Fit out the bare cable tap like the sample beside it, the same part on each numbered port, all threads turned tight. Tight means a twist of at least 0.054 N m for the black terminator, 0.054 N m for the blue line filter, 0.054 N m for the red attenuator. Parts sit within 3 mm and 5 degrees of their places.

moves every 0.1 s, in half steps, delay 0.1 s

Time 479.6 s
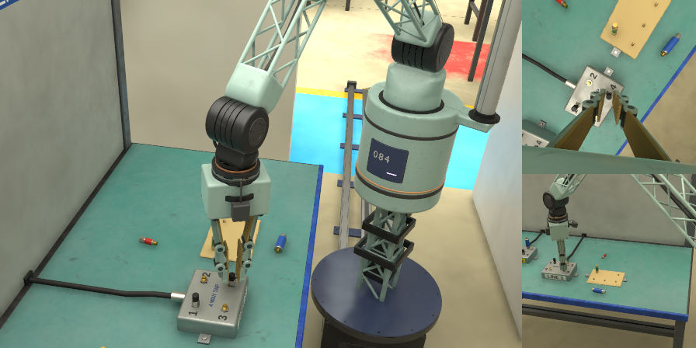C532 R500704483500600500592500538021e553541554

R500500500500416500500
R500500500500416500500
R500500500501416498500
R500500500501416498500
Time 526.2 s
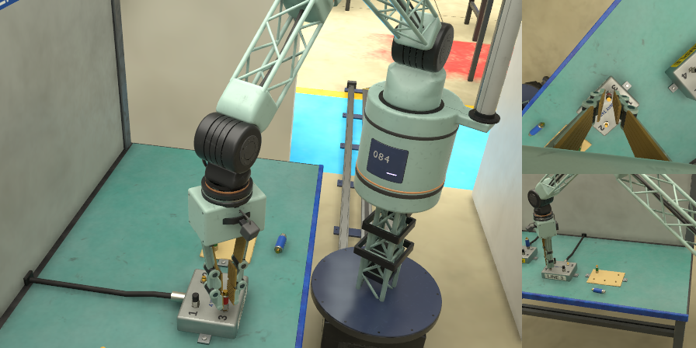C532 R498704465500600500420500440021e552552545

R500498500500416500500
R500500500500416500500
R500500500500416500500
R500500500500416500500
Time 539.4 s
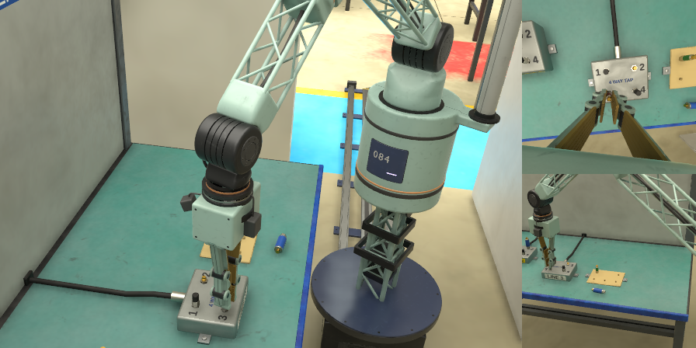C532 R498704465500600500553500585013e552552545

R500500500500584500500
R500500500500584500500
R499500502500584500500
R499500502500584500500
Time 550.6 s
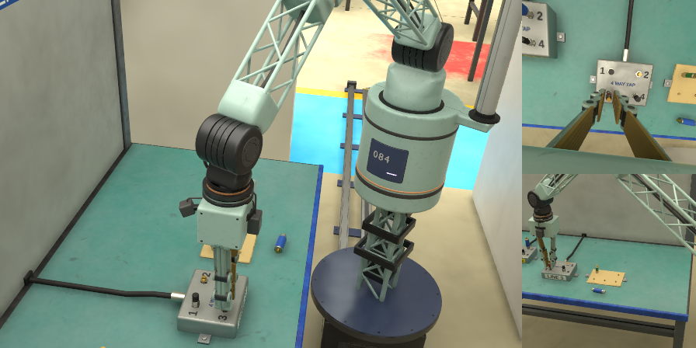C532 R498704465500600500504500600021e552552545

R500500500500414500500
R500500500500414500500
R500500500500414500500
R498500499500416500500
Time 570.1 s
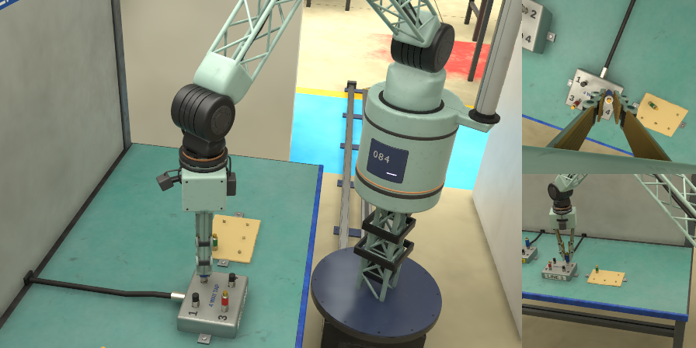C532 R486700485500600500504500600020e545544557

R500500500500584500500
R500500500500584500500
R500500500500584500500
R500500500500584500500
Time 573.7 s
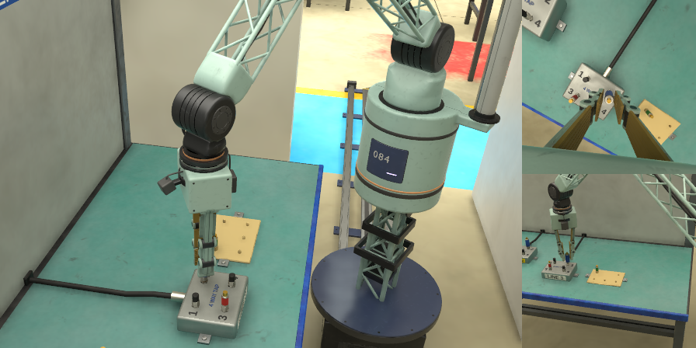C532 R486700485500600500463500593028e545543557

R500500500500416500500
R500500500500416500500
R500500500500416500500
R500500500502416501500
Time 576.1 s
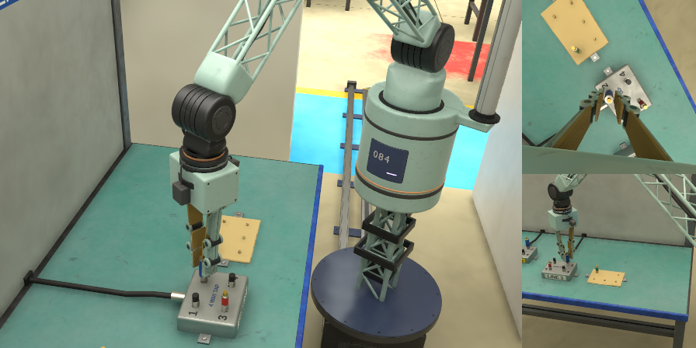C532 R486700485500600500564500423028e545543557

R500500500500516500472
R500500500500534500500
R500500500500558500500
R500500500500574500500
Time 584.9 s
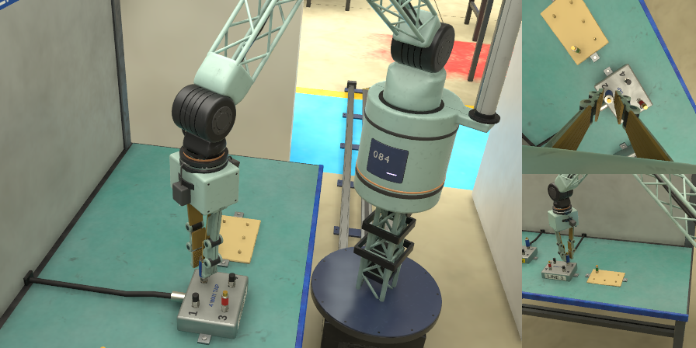C532 R486700485500600500564500423028e545543557

R500500500500516500472
R500500500500534500500
R500500500500558500500
R500500500500574500500
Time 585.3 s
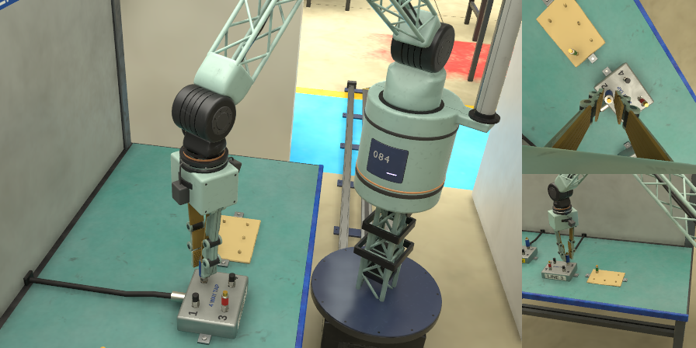C532 R486700485500600500551500414022e545544557

R500500500500584500500
R500500500500584500500
R500500500500584500500
R500500500500584500500
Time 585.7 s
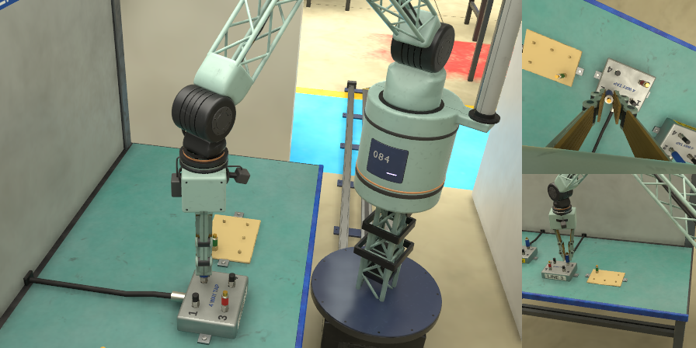C532 R486700485500600500494500400020e545544557

R500500500500584500500
R500500500500584500500
R500500500500584500500
R500500500500584500500
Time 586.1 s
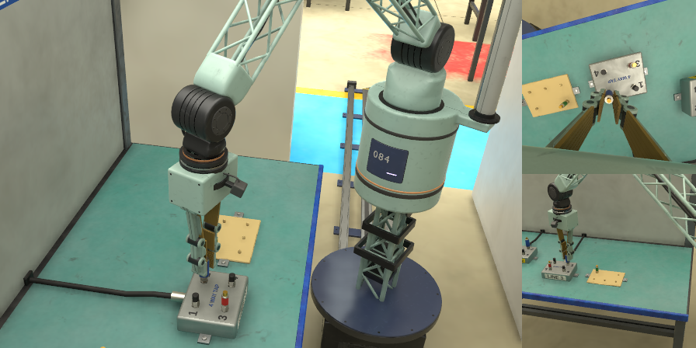C532 R486700485500600501438500422020e545544557

R500500500500584500500
R500500500500584500500
R500500500500584500500
R500500500500584500500
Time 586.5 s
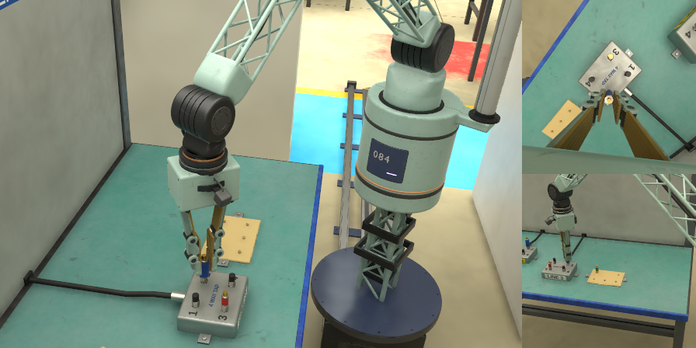C532 R486700485500600501404500472020e545544557

R500500500500584500500
R500500500500584500500
R500500500500584500500
R500500500500584500500
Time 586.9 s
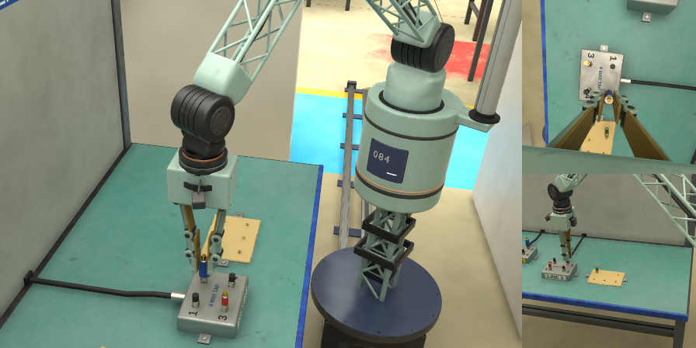C532 R486700485500600500405500532020e545544557

R500500500500584500500
R500500500500584500500
R500500500500584500500
R500500500500584500500
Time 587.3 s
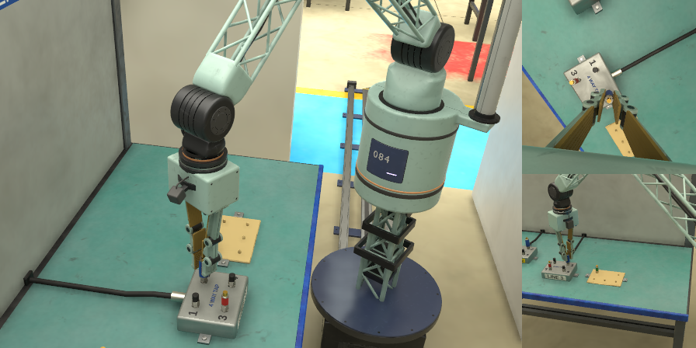C532 R486700485500600500434500576020e545544557

R500500500500584500500
R500500500500584500500
R500500500500584500500
R500500500500584500500
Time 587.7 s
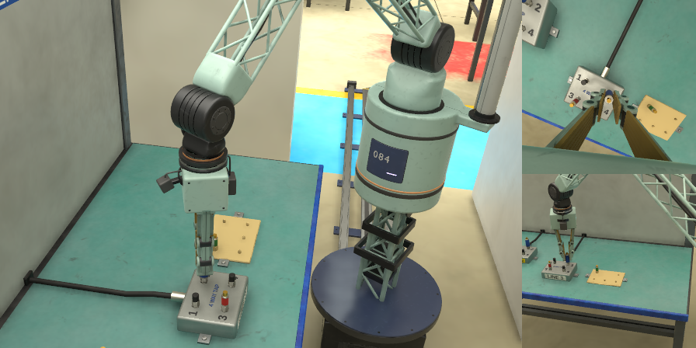C532 R486700485500600500497500600020e545544557

R500500500500584500500
R500500500500584500500
R500500500502584501500
R500500500500584500500
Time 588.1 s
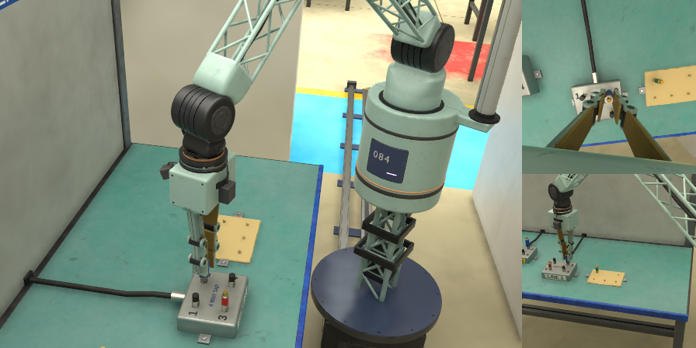C532 R486700485500600500555500584020e545544557

R500500500500584500500
R500500500500584500500
R500500500500584500500
R500500500500584500500
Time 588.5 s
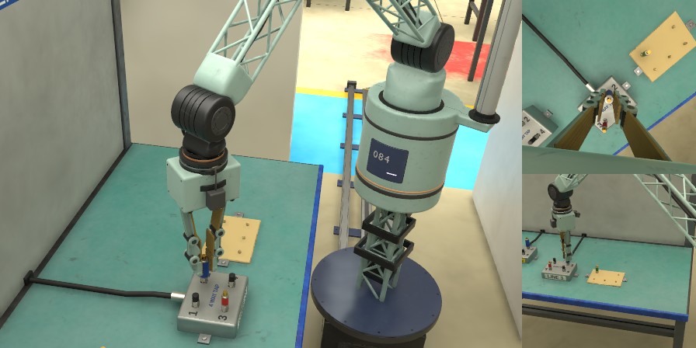C532 R486700485500600500593500537020e545544557

R500500500500584500500
R500500500500584500500
R500500500500584500500
R500500500500574500500
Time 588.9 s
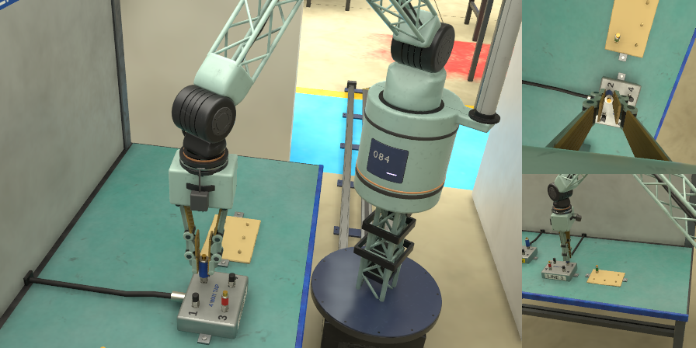C532 R486700485500600500597500477020e545544557

R500500500500544500500
hold
hold
R500500500500484500510
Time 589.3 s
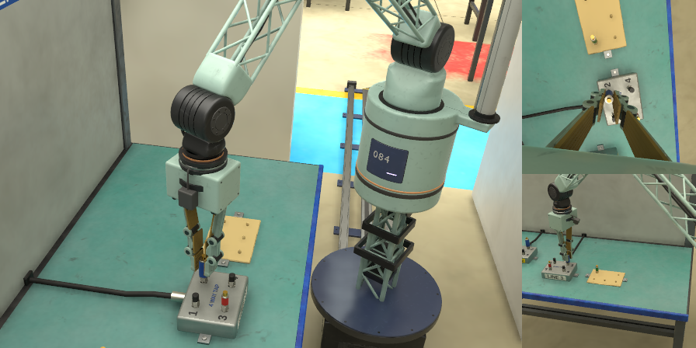C532 R486701485500600500588500452020e545544557

R500500500500466500508
R500500500500442500500
R500500500500426500500
R500500500500418500500
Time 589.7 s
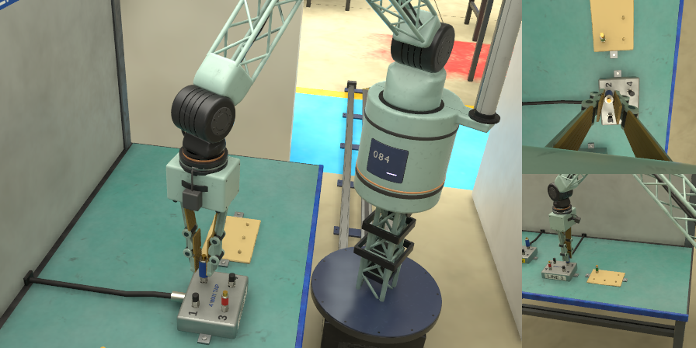C532 R486701485500600500598500480028e545544557

R500500500500416500500
R500500500500416500500
R500500500500416500500
R500500500500416500500
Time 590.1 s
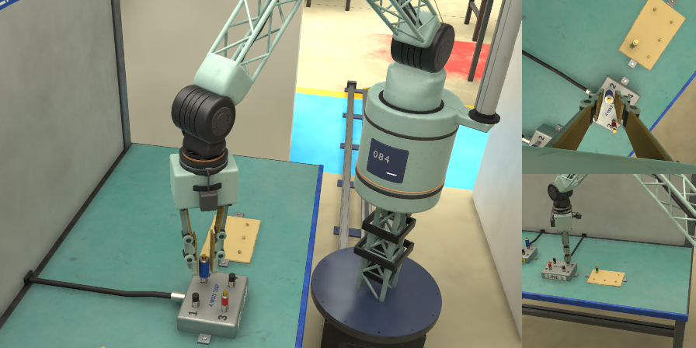C532 R486701485500600500592500539028e545544557

R500500500500416500500
R500500500500416500500
R500498500500416500500
R500500500500416500500
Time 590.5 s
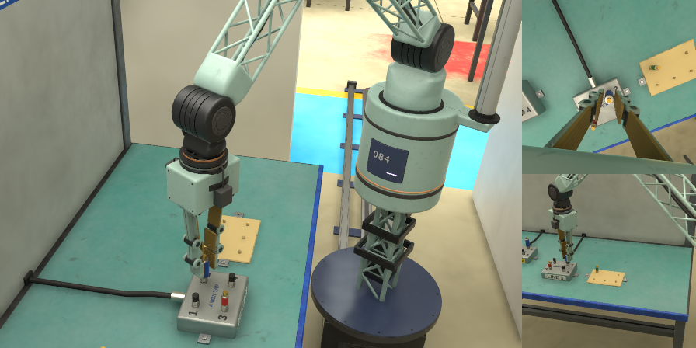C532 R486701485500600500553500585028e545544557

R500500500500416500500
R500500500500416500500
R499500502500416500500
R499500502500416500500
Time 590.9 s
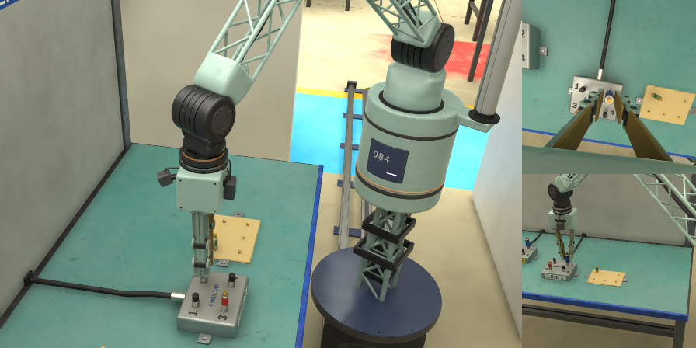C532 R486700485500600500495500600028e545543557

R500500500500416500500
R500500500502416501500
R500500500502416501500
R500500500500416500500
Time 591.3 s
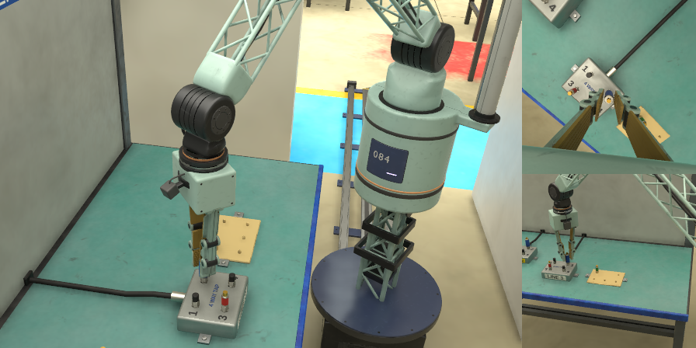C532 R485700485500600500445500583028e545544557

R500500500500416500500
R500500500500416500500
R501500498500416500500
R500500500500416500500
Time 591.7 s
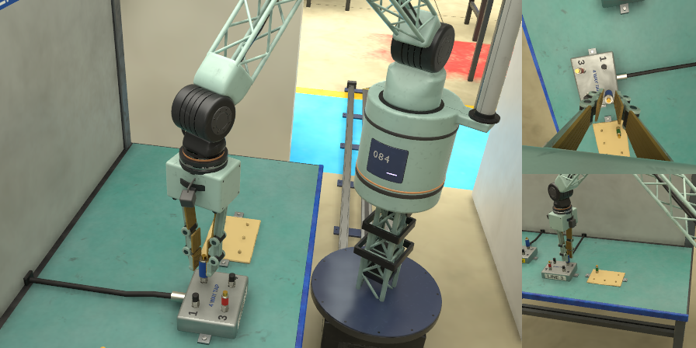C532 R486701485500600500404500529028e545544557

R500500500500416500500
R500500500500416500500
R500500500500416500500
R500500500500416500500
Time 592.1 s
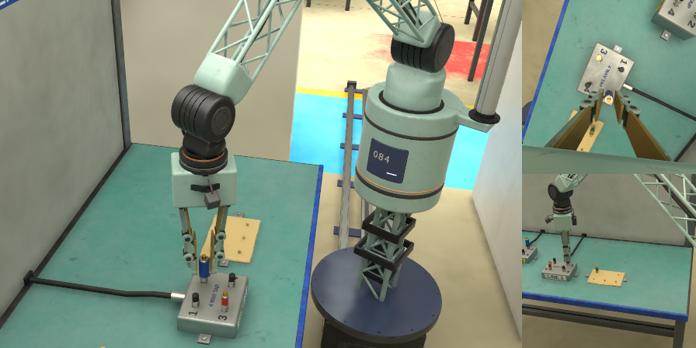C532 R485700485500600500405500469028e545544557

R500500500500416500500
R500500500500416500500
R500500500500416500500
R500500500500416500500
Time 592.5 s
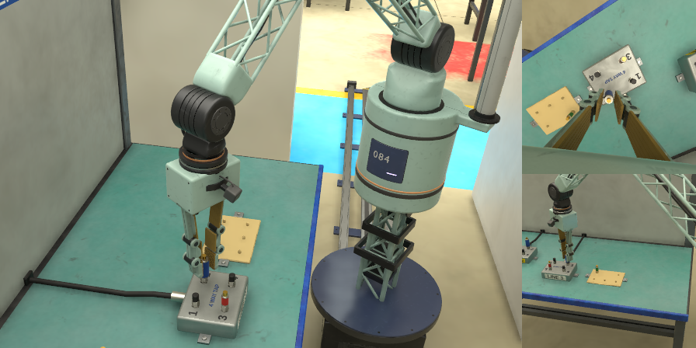C532 R486700485500600500440500420028e545544557

R500500500500416500500
R500500500500416500500
R500500500500416500500
R500500500500416500500
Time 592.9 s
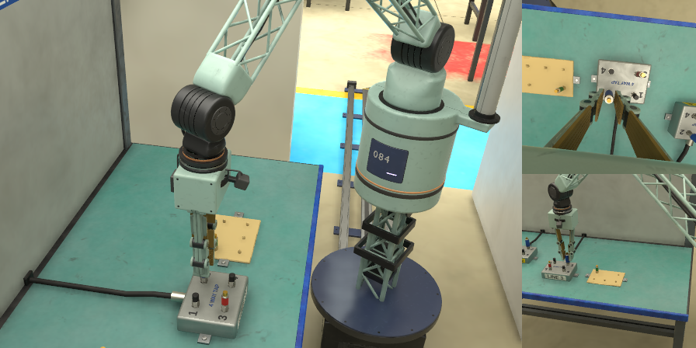C532 R486700485500600500488500401028e545544557

R500500500500416500500
R500500500500416500500
R500500500500426500500
R500498500500456500500
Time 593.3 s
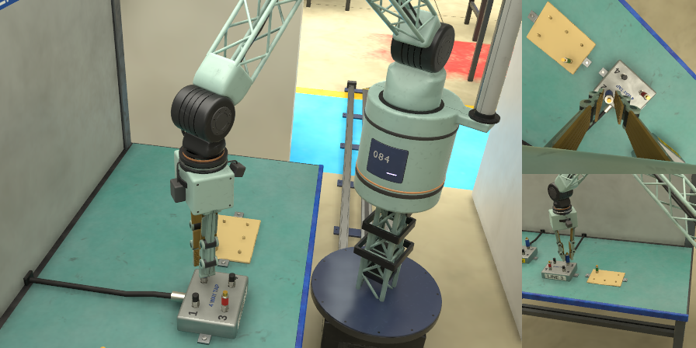C532 R486701485500600500547500412028e545544557

R500500500
hold
hold
R500500500500516500472
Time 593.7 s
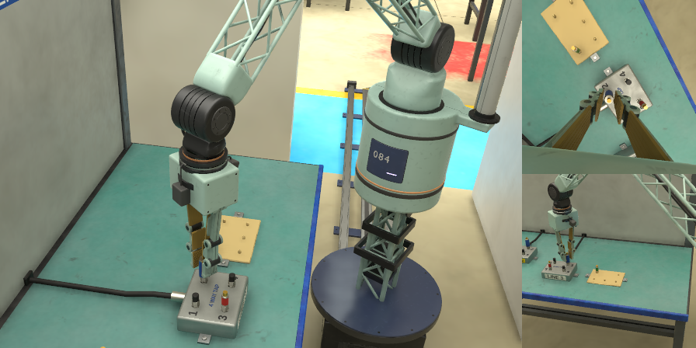C532 R486700485500600500564500423028e545544557

R500500500500534500500
R500500500500558500500
R500500500500574500500
R500500500500582500500
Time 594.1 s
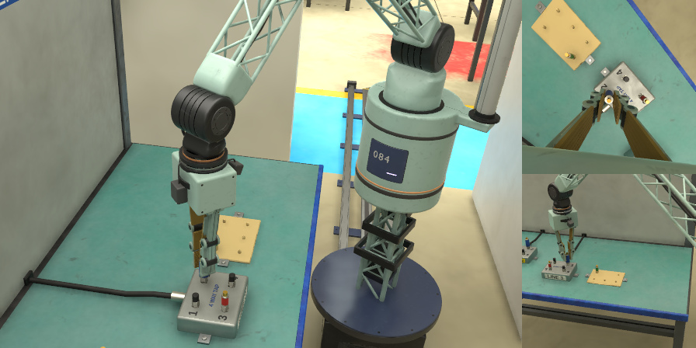C532 R486701485500600500538500408020e545544557

R500500500500584500500
R500500500500584500500
R500500500500584500500
R500500500500584500500
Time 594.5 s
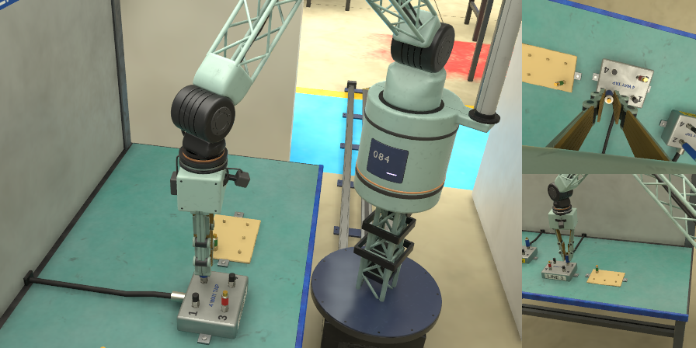C532 R486701485500600500486500401020e545544557

R500500500500584500500
R500500500500584500500
R500500500500584500500
R500500500500584500500
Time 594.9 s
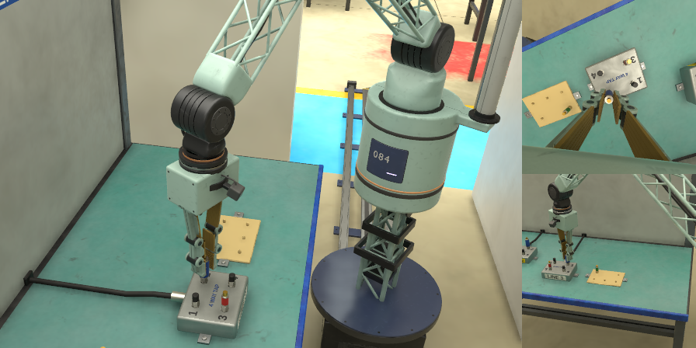C532 R486701485500600500427500432020e545544557

R500500500500584500500
R500500500500584500500
R500500500500584500500
R500500500500584500500
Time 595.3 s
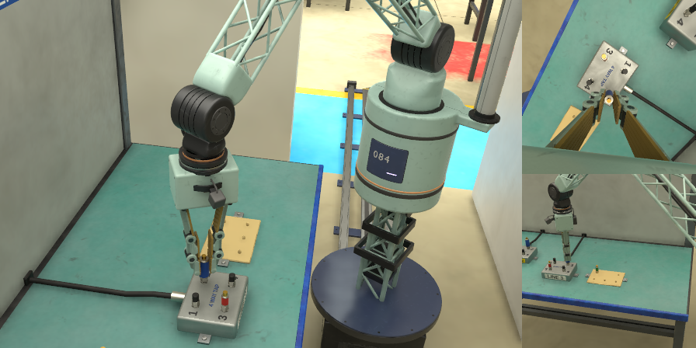C532 R486701485500600500401500486020e545544557

R500500500500584500500
R500500500500584500500
R500500500500584500500
R500500500500584500500
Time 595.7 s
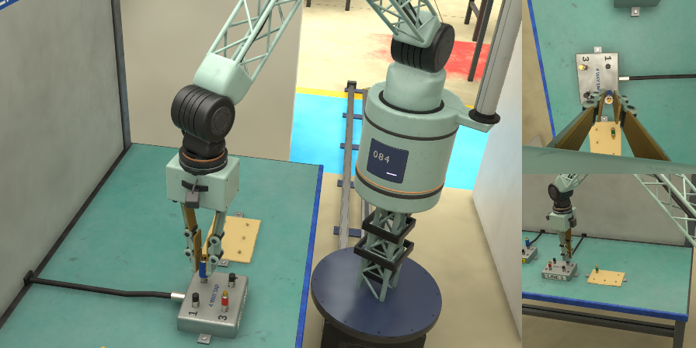C532 R486701485500600500408500539020e545544557

R500500500500584500500
R500500500500584500500
R500500500500584500500
R500500500500584500500
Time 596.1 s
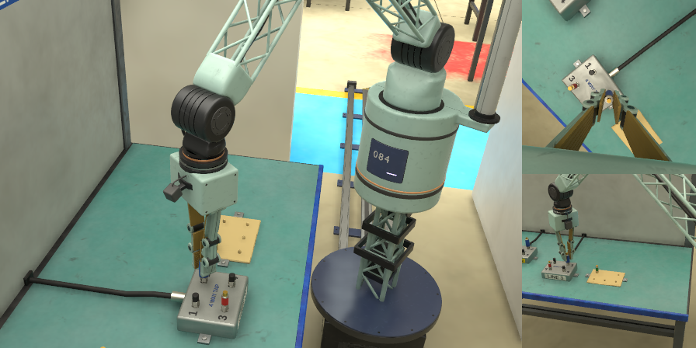C532 R486701485500600500446500584020e545544557

R500500500500584500500
R500500500500584500500
R500500500500584500500
R500500500500584500500
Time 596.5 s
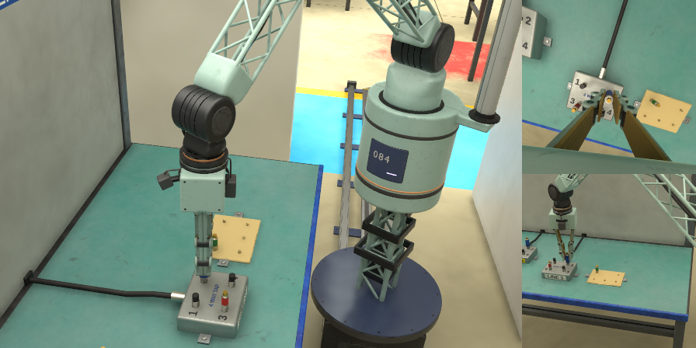C532 R486701485500600500512500599020e545544557

R500500500500584500500
R500500500500586500500
R500500500500586500500
R500500500500584500500
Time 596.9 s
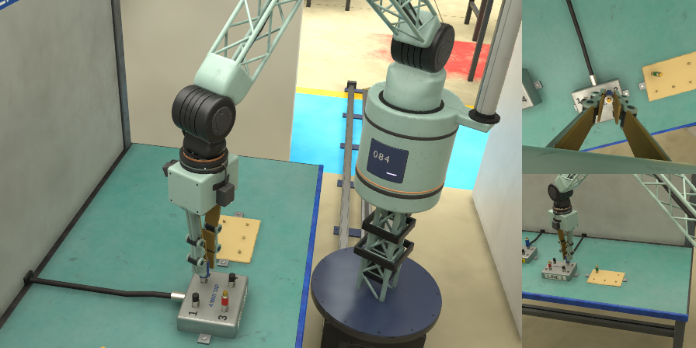C532 R486701485500600500567500574020e545544557

R500500500500584500500
R500500500500584500500
R500500500500584500500
R500500500500584500500
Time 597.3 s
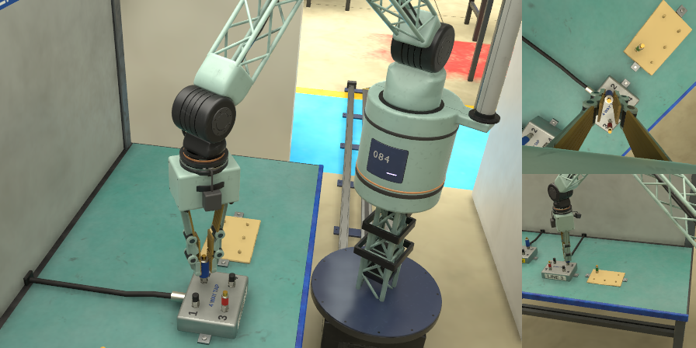C532 R486701485500600500597500522020e545544557

R500500500500584500500
R500500500500584500500
R500500500500574500500
R500500500500544500500
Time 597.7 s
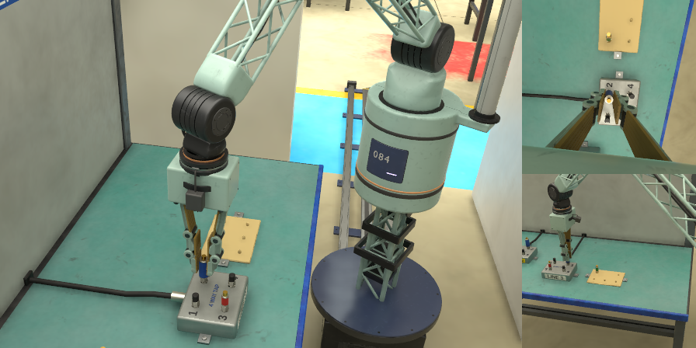C532 R486701485500600500593500463020e545544557

hold
hold
R500500500500484500510
R500500500500466500508
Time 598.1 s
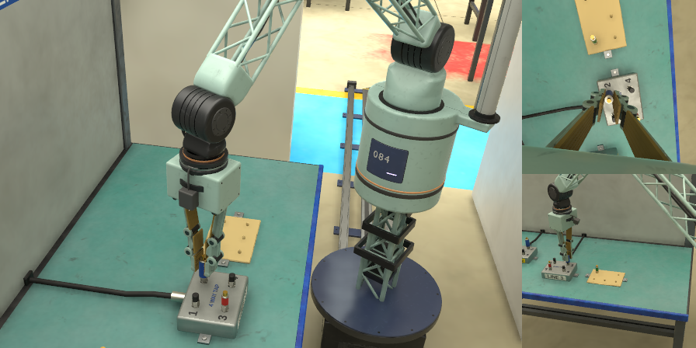C532 R486701485500600500588500453020e545544557

R500500500500444500500
R500500500500426500500
R500500500500418500500
R500500500500416500500
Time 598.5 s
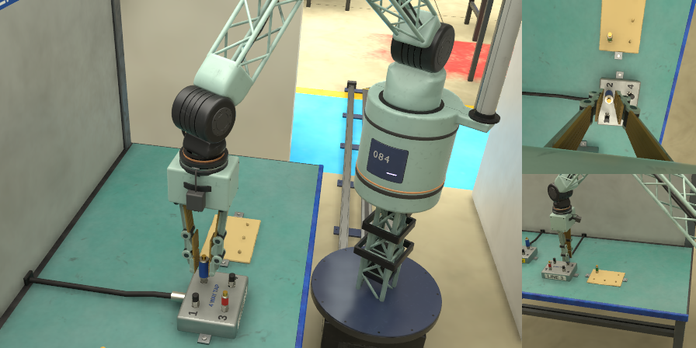C532 R486701485500600500600500495028e545544557

R500500500500418500500
R500500500500418500500
R500500500501416498500
R500500500501416498500
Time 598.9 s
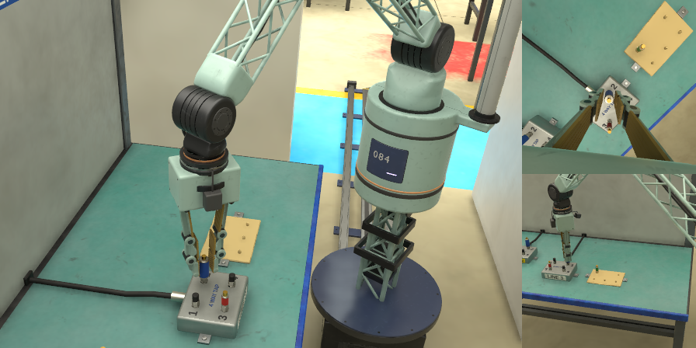C532 R486701485500600500586500552028e545544557

R500500500500418500500
R500498500500418500500
R500498500500418500500
R500500500500416500500
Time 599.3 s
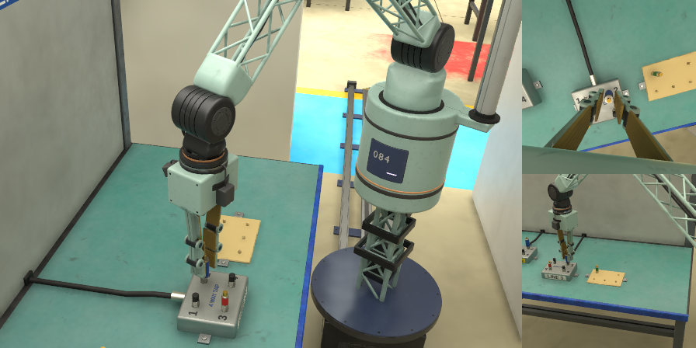C532 R486701485500600500548500588028e545544557

R500500500500418500500
R500500500500418500500
R500502500500418500500
R500500500500416500500
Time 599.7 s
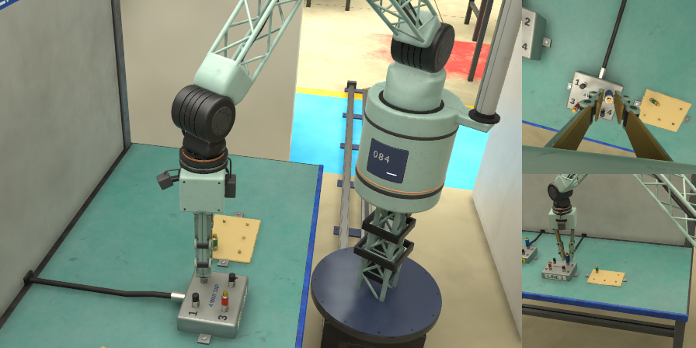C532 R486701485500600500483500598028e545544557

R500500500500416500500
R500500500500418500500
R500500500500418500500
R500500500500418500500
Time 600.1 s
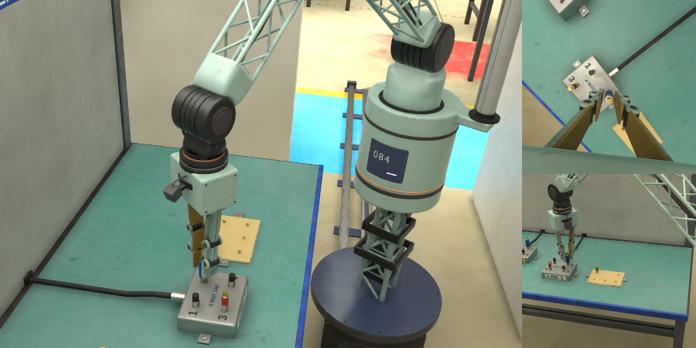C532 R486701485500600500430500572028e545544557

R500500500500416500500
R500500500500416500500
R500500500500418500500
R500500500500418500500
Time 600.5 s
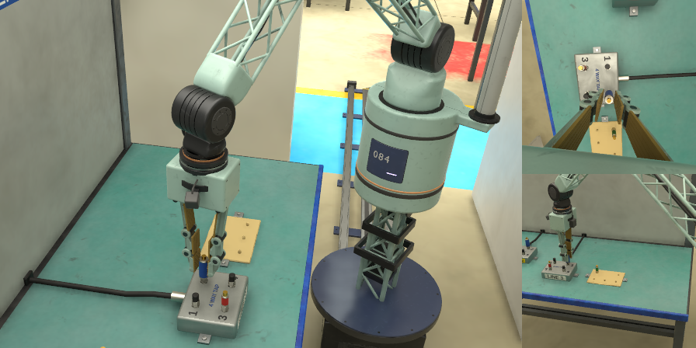C532 R486701485500600500402500519028e545544557

R500500500500418500500
R500500500500418500500
R500500500500418500500
R500500500500416500500
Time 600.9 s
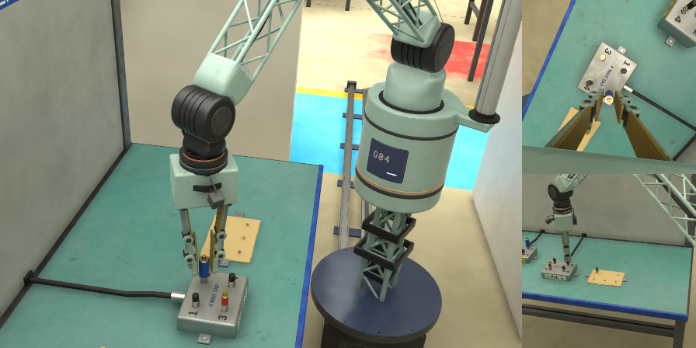C532 R486701485500600500408500461028e545544557

R500500500500416500500
R500500500500418500500
R500500500500418500500
R500500500500418500500
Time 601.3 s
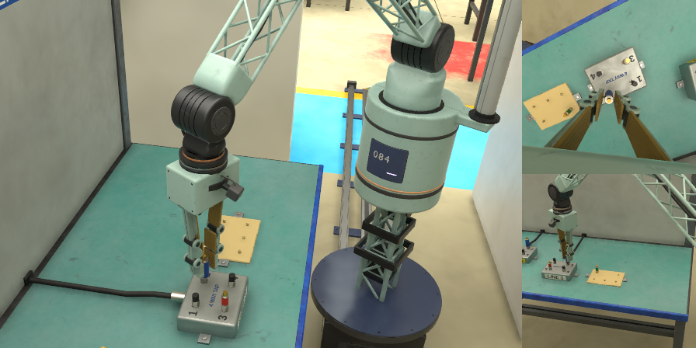C532 R486701485500600500440500420028e545544557

R500500500500416500500
R500500500500416500500
R500500500500418500500
R500500500500418500500
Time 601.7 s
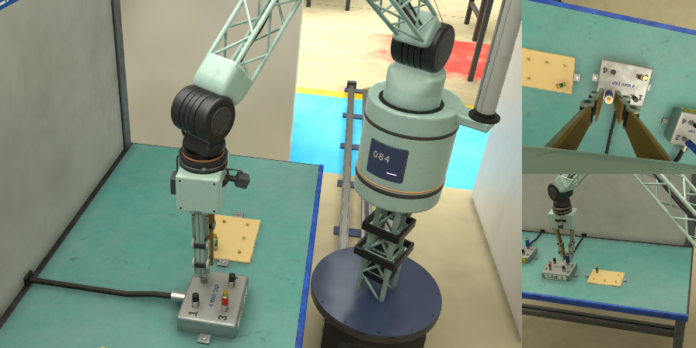C532 R486701485500600500497500400028e545544557

R500500500500418500500
R500500500500426500500
R500500500500456500500
hold
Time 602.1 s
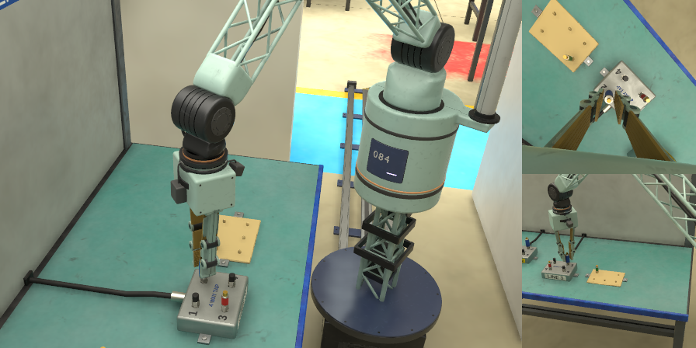C532 R486701485500600500551500414028e545544557

hold
R500500500500502500472
hold
hold
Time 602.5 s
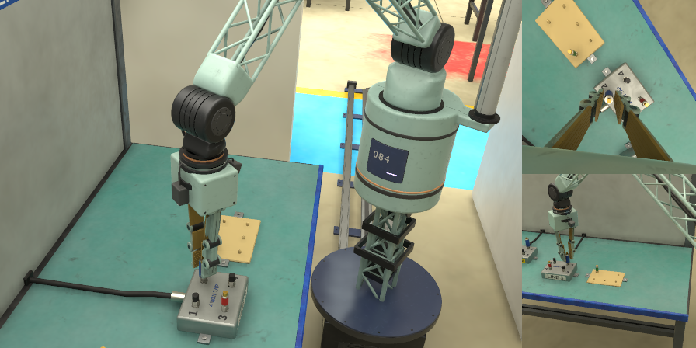C532 R486701485500600500557500418027e545544557

hold
hold
R500500500500524500500
R500500500500558500500
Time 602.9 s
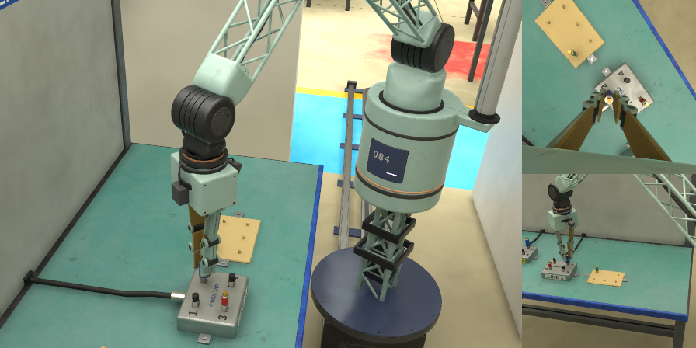C532 R486701485500600500556500417020e545544557

R500500500500582500500
R500500500500588500500
R500500500500586500500
R500500500500586500500
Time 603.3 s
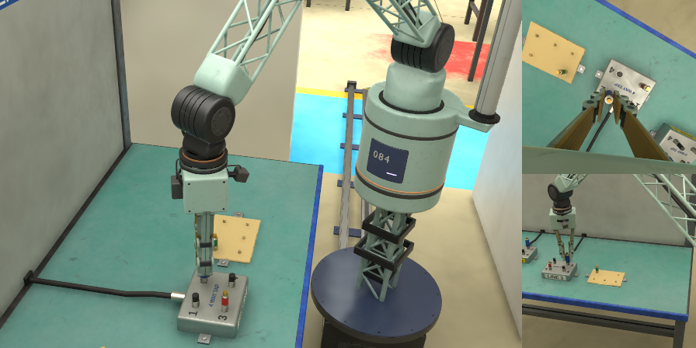C532 R486701485500600500510500400020e545544557

R500500500500586500500
R500500500500586500500
R500500500500586500500
R500500500500586500500
